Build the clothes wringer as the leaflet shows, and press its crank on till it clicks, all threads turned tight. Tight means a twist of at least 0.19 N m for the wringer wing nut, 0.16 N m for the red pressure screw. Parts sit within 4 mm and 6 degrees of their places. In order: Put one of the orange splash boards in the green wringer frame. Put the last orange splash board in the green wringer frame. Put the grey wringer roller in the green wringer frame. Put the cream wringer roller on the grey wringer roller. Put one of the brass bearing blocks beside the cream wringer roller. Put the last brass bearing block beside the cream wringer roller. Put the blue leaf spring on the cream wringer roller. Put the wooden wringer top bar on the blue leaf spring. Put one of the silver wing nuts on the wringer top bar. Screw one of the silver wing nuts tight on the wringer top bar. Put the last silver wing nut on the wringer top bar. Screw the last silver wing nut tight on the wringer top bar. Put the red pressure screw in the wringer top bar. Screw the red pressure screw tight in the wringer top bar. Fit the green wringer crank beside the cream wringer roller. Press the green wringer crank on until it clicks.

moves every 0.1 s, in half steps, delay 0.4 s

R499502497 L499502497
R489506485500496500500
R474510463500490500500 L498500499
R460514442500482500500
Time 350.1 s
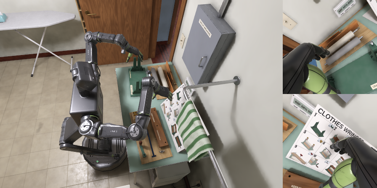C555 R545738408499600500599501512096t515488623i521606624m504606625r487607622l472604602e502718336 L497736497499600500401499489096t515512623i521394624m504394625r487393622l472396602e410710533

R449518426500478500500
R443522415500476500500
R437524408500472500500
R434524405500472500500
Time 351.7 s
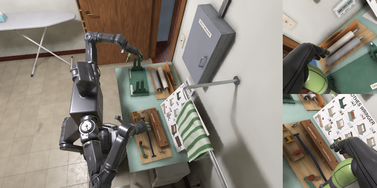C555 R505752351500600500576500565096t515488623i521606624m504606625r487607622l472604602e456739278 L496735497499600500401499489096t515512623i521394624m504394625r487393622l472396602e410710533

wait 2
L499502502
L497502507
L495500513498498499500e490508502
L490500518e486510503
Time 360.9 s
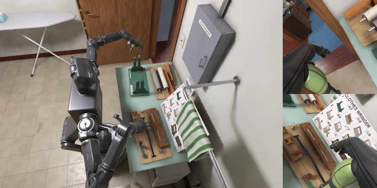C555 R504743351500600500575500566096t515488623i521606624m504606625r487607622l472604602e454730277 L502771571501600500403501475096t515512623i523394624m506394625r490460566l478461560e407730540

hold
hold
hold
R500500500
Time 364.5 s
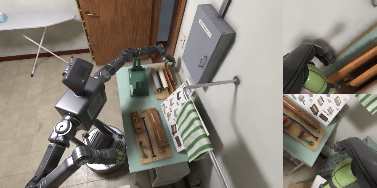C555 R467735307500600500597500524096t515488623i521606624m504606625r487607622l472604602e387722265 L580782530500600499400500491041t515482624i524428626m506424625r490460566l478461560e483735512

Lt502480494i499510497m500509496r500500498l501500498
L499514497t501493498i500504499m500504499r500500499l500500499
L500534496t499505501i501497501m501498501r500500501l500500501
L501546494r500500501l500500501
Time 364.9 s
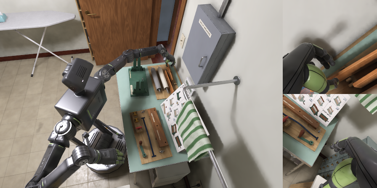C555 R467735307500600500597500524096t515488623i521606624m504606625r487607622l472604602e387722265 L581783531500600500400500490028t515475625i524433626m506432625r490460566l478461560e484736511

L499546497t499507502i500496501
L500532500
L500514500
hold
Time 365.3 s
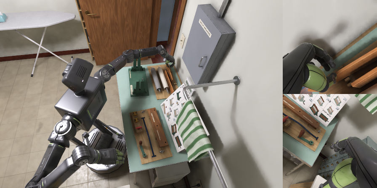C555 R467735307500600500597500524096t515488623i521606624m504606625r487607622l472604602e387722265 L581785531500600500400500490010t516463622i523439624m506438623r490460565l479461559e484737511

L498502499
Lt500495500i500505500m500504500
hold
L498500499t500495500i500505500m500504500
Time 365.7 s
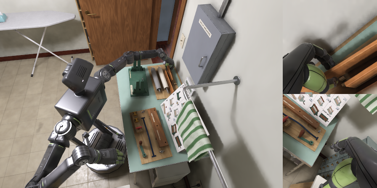C555 R467735307500600500597500524096t515488623i521606624m504606625r487607622l472604602e387722265 L581793531500600500400500490024t515473624i524434625m507434625r490460566l479461560e484739510

Lt500496500i500505500m500504500
Lt500496500i500505500m500504500
Lt500496500i500505500m500505500
Lt500496500i500505500m500505500
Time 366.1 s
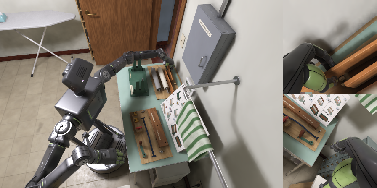C555 R467735307500600500597500524096t515488623i521606624m504606625r487607622l472604602e387722265 L581793531500600500400500490019t515471624i524436625m507436625r490460566l479461560e484739510

Lt500496500m500505500
Lt500499500i500502500m499500500
Lt501491497i499504498m499503498r500500499l500500499
Lt502484494i498508497m499506497r500500497l501500497
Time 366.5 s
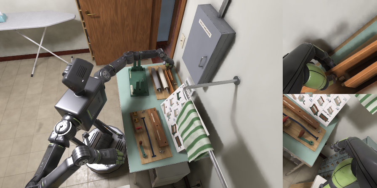C555 R467735307500600500597500524096t515488623i521606624m504606625r487607622l472604602e387722265 L581793531500600500400500490008t515465624i524442626m507441625r490460566l479461560e484739510

Lt502479492i498510496m499509496
Lr500500497l501499497
Li497511495m500510495r500500497l501500497
Lr500500497l500500498
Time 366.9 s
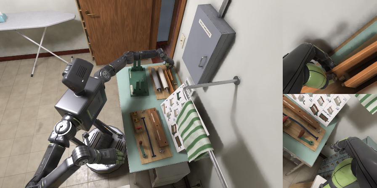C555 R467735307500600500597500524096t515488623i521606624m504606625r487607622l472604602e387722265 L581793531500600500400500490005t515464625i524445626m506444625r490460566l479461559e484739510

Lr500500497l500500498
hold
L498488499m498509496r500499497l500499498
L498466499
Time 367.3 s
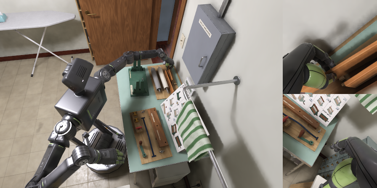C555 R467735307500600500597500524096t515488623i521606624m504606625r487607622l472604602e387722265 L581793531500600500400500490003t515463624i524445626m506445625r490460562l479460556e484739510

L500442500
L498426499i499511496r500499499l500499499
L498424499
L498434499
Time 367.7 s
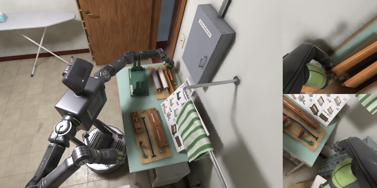C555 R467735307500600500597500524096t515488623i521606624m504606625r487607622l472604602e387722265 L581792530500600500400500490003t515463624i523445625m507445625r490460559l479460553e484739510

L498454499497500501500i497510496r499499499l500499499
L498478499
L498496499500500500500
hold
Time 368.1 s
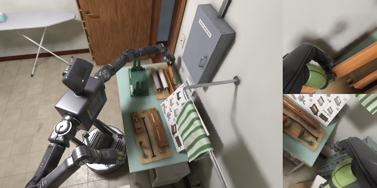C555 R467735307500600500597500524096t515488623i521606624m504606625r487607622l472604602e387722265 L581778530500600500400500490003t514463624i524446625m505445625r490459557l478459552e484735511

hold
B498496500
B491486501
B482473502
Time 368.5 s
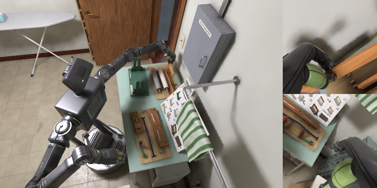C555 R467735307500600500597500524096t515488623i521606624m504606625r487607622l472604602e387722265 L581772530500600499400500490003t514463624i524445625m505445625r490458556l478458551e485734511

B475464502
B474462502
B479468501
B488481501
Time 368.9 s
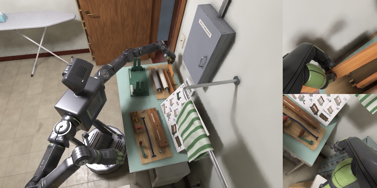C555 R466735306500600499597500524096t515488623i521606624m504606625r487607622l472604602e385722263 L580773530500600499400500490003t514463624i524445625m505445625r490458556l478458551e482734509

hold
hold
hold
hold
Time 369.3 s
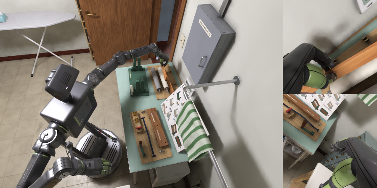C555 R449734295501600500597499525096t515488623i521606624m504606625r487607622l472604602e371722253 L562771519501600500401501490003t514463624i524445625m505445625r490458556l478458551e467734499

hold
hold
hold
hold
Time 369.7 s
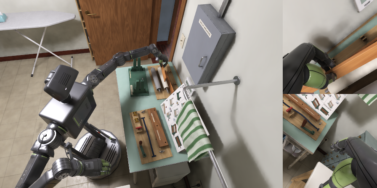C555 R450735295500600500597500525096t515488623i521606624m504606625r487607622l472604602e370722252 L562773519500600500401500489003t514463624i524445625m505445625r490458556l478458551e466734498

hold
hold
L480484496
L460468492
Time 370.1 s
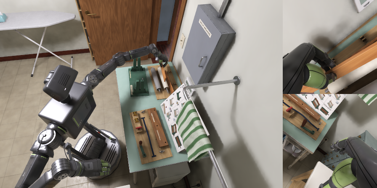C555 R450735294500600500597500525096t515488623i521606624m504606625r487607622l472604602e370722252 L562772519500600500401500490003t514463624i524445625m505445625r490458556l478458551e466734498

L439452489
L426442486
L412432482500502500500
L403426478
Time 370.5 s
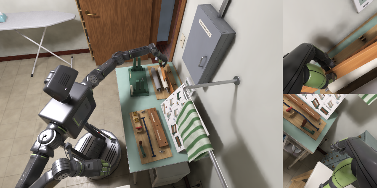C555 R450735294500600500597500525096t515488623i521606624m504606625r487607622l472604602e370722252 L559770518500600500401500489003t514463624i524445625m505445625r490458556l478458551e464733500

L398424478
L398422480
L398424480
L396430480t501480492i498511496m500509495r500499500
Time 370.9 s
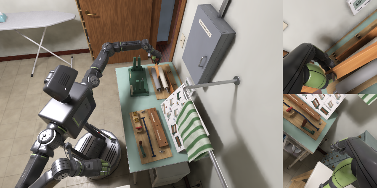C555 R450735295500600500597500525096t515488623i521606624m504606625r487607622l472604602e370722252 L543757515500600501400500490003t514463624i524445625m505445625r490458556l478458551e446717508

L388456478497502501500
L383488478
L385526479
L395560481e395538481
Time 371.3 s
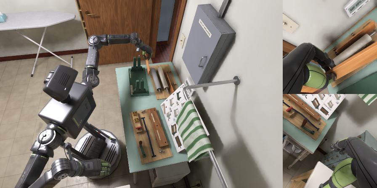C555 R450735294500600500597500525096t515488623i521606624m504606625r487607622l472604602e370722252 L521741511500600501400500490003t514463624i524445625m505445625r490458556l478458551e424701508

L427592487e425556492
L460614492e458548497
L483618495
L491608496
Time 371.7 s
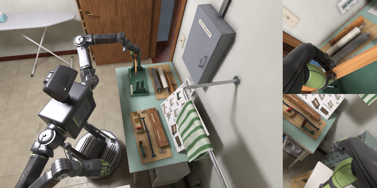C555 R449735294500600500597500525096t515488623i521606624m504606625r487607622l472604602e370722252 L496741507500600500400500491002t514463624i524446626m506445625r490457556l478458551e400698504

L494590498
L496570498
L498540499
hold
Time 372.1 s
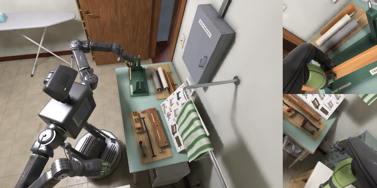C555 R449735295500600500597500525096t515488623i521606624m504606625r487607622l472604602e370722252 L488764505500600500400500491002t514463624i524446626m506445625r490457556l478458551e388707503

hold
hold
L515504500500494496500
L531508498499490493500
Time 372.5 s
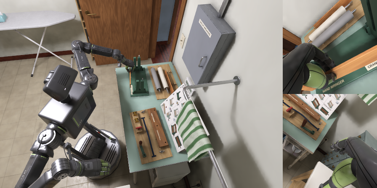C555 R449734295500600500597500525096t515488623i521606624m504606625r487607622l472604602e370722252 L487776505500600499400500491002t514463624i524446626m506445625r490457556l478458551e390710504

L538512499498492495500
L534514501
L519510502
L506504501
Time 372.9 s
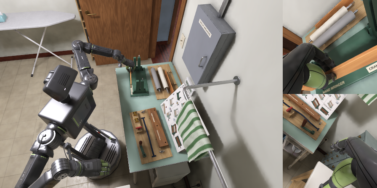C555 R449734294500600500597500525096t515488623i521606624m504606625r487607622l472604602e370722252 L489777505502600499401502488002t514463624i524446626m506445625r490457556l478458551e390710504

Lt503480492i497511495
hold
L501502498
L501508498e499510502
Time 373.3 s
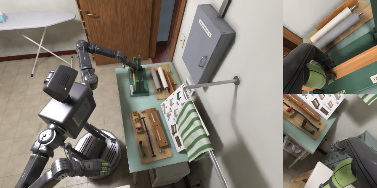C555 R450735295500600500597500525096t515488623i521606624m504606625r487607622l472604602e370722252 L495779505503600499401503486002t514463624i524446626m506445625r490457556l478458551e396711507

L503516499498498499500
L503522499
L503528499
L503536499
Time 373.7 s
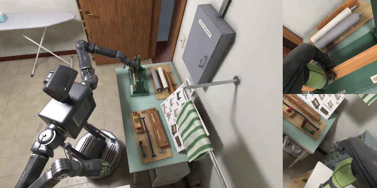C555 R449734294500600500597500525096t515488623i521606624m504606625r487607622l472604602e370722252 L495779505504600499401503486002t514463624i524446625m506445625r490457556l478458551e396711507

L500548500
L499552502
L499546502
L500532500
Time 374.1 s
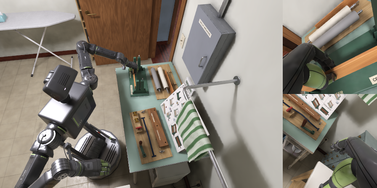C555 R449735294500600500597500525096t515488623i521606624m504606625r487607622l472604602e370722252 L496783504505600498401504485002t514463624i523447625m506445624r490457556l478458551e397713507

Li498508497m500507497
hold
L497530501
L497526501
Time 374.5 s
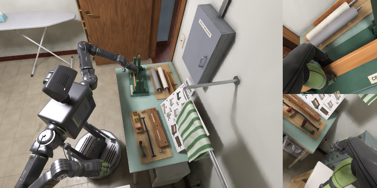C555 R449735294500600500597500525096t515488623i521606624m504606625r487607622l472604602e370722252 L496788505506600499401505485002t514464624i523448625m506446624r490457555l478458551e399715508

L497512501
L497496501
L500480500
L500466500e489494495
L498474499
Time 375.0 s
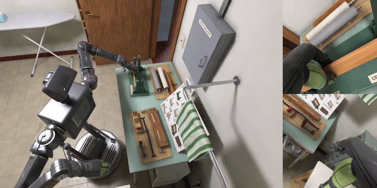C555 R449735294500600500597500525096t515488623i521606624m504606625r487607622l472604602e370722252 L496788505505600499401505485002t514464624i523447625m506446624r490457555l478458551e399714508

hold
hold
hold
L501502498
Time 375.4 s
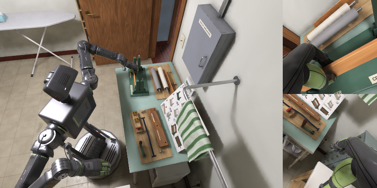C555 R450734295500600500597500525096t515488623i521606624m504606625r487607622l472604602e370722252 L496784505504600498401503485003t514464624i523447625m506446624r490457556l478458551e398713508

hold
L498506499496502498500
L496510500495504496500
L495508502
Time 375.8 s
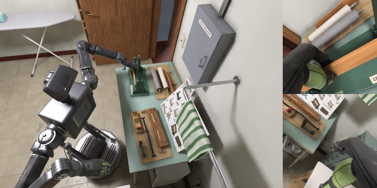C555 R450734295500600500597500525096t515488623i521606624m504606625r487607622l472604602e370722252 L496783505504600498401504485003t514464624i523447625m506446624r490457556l478458551e397713507

hold
hold
hold
hold
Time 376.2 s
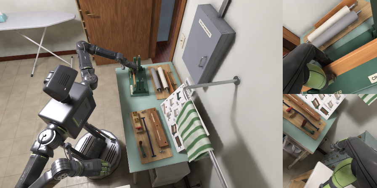C555 R449734295500600500597500525096t515488623i521606624m504606625r487607622l472604602e370722252 L495784505506600496401505486003t514464624i523447625m506446624r490457556l478458551e396713507

L503508499498500499500
L505516498
L505524498
L504528500
L502536501
L500544500t503480493i498510496m499509496
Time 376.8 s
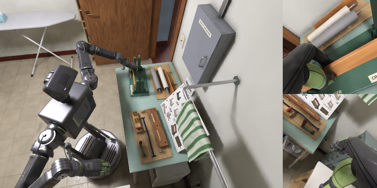C555 R449734294500600500597500525096t515488623i521606624m504606625r487607622l472604602e370722252 L495784505506600496401505486003t514464624i523447625m506446624r490457556l478458551e396713507

L500542500
L498536499
L498520499
L500508500
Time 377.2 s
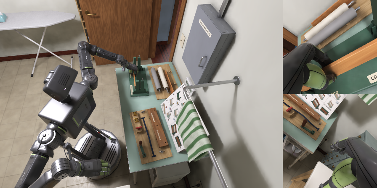C555 R449734294500600500597500525096t515488623i521606624m504606625r487607622l472604602e370722252 L496790505506600495401505486003t514464624i523447625m506446624r490457556l478458551e399715508

hold
hold
Lt502485495i499508497m500507496
Lt501495499i500503499m500503499
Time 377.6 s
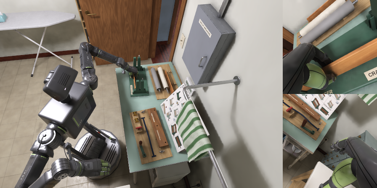C555 R450734294500600500597500525096t515488623i521606624m504606625r487607622l472604602e370722252 L496797505506600495401505487003t514464624i523446625m506445625r490457556l478458551e401717509

Lt500501500i500499500m500499500
Lt500503500i500497500m500497500
Lt500504500i500495500m500495500
Lt501507499i500490499m500491500r500502503l501502503
Lt501504500i500492500m500493501r500502506l500501503
Lm500496500r500500505l501502506
Lr500500503l500501504
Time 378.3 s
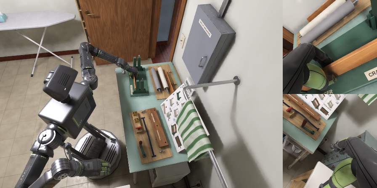C555 R449734294500600500597500525096t515488623i521606624m504606625r487607622l472604602e370722252 L496797505506600495401505486008t514467625i524444625m506443625r490457556l478458551e401718509

Lr500500503l500500503
Lr500500503l500500502
Lr500500504
Lr500500505
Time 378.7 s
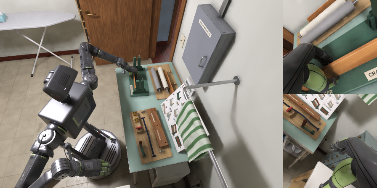C555 R449734294500600500597500525096t515488623i521606624m504606625r487607622l472604602e370722252 L496797505506600495401506486021t515471625i524436625m506436625r490459561l478460556e401717509

L501498498r500501505l501500501
L501474498r500501505e491490496
L505444498t500498499r500501501e485482494
L526426496t501493498i500503499m500502499r500500498
L554430490t500497500i500503500m500503500
L591460485501500503500t501494499i500503500m500502500r500500497
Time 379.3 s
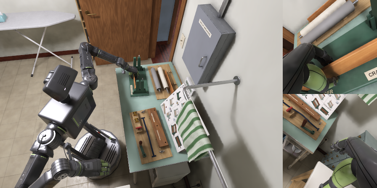C555 R449735294500600500597500525096t515488623i521606624m504606625r487607622l472604602e370722252 L496797505506600495401506486021t515471625i524436625m506436625r490459567l478460559e400717509

L619488481503498503500t501489496i499505498m500505498r500500497l500500498
L630502481503498503500t500498500i500501500m500501500r500500499l500501500
L630502479t499506502i500498501m500499501r500500501e625536503
L629502479502498501500
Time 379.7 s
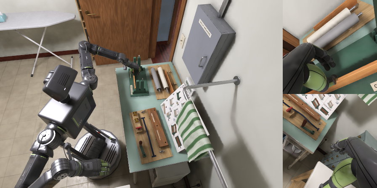C555 R449734294500600500597500525096t515488623i521606624m504606625r487607622l472604602e370722252 L501783504506600495401505486014t515467624i524438625m506437624r490460567l479460559e402714509

L628500481504496502500l500500501
L628502481
L626502480504498502500
L619504481504498502500
